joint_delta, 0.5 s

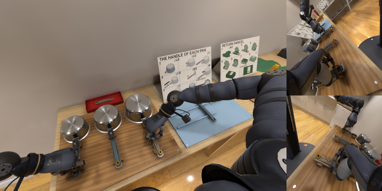R joints 82 65 -113 116 120 -45 -59, 336 -181 842, -24 7 -97, 1 100 7, 0, tips 18 38 106, 18 57 108, 7 43 74, -10 41 66, -21 39 60. L joints 12 57 -30 124 84 -68 -51, 347 176 843, 2 -6 -100, 1 100 -6, 5, tips 17 -32 107, 18 -60 108, 7 -45 63, -10 -42 56, -22 -42 50. Torso joints 690. Base. Head -23 46. Camera 124 -31 1403, 64 -27 -72, -39 -92 0

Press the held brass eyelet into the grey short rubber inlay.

R500500500500500500500501t500500500i500500500m500500500r500500500l500500500 L586448453404573369548495t500488493i502512493m500500500r500500500l500500500 E500500
